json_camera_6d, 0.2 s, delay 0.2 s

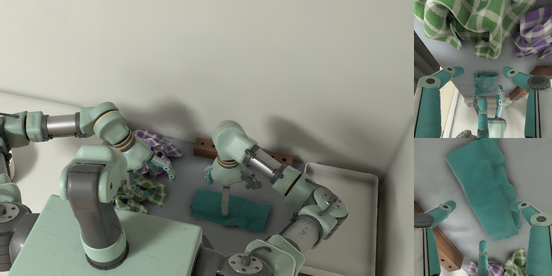R 59 152 1389, 1 63 77, -93 29 -22, 109, tips 0 -62 147, 54 31 147, -54 31 147. L -139 114 1359, 45 66 60, -23 -57 79, 79, tips 0 48 147, 41 -24 147, -42 -24 147. Camera 1205, 0 -65 -76
{"right": {"position": [0.059, 0.152, 1.389], "rotation": [0.365, 0.717, -0.594, -0.931, 0.290, -0.221], "gripper": 0.109, "thumb": [0.000, -0.062, 0.147], "index": [0.054, 0.031, 0.147], "middle": [-0.054, 0.031, 0.147]}, "left": {"position": [-0.139, 0.114, 1.359], "rotation": [-0.862, 0.496, 0.106, -0.229, -0.566, 0.792], "gripper": 0.079, "thumb": [0.000, 0.048, 0.147], "index": [0.041, -0.024, 0.147], "middle": [-0.042, -0.024, 0.147]}}

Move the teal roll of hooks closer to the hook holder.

{"right": {"position": [0.058, 0.158, 1.395], "rotation": [0.265, 0.729, -0.630, -0.964, 0.194, -0.181], "gripper": 0.109, "thumb": [0.000, -0.063, 0.147], "index": [0.054, 0.032, 0.147], "middle": [-0.054, 0.031, 0.147]}, "left": {"position": [-0.139, 0.114, 1.359], "rotation": [-0.862, 0.496, 0.106, -0.229, -0.566, 0.792], "gripper": 0.080, "thumb": [0.000, 0.048, 0.147], "index": [0.042, -0.024, 0.147], "middle": [-0.042, -0.024, 0.147]}}
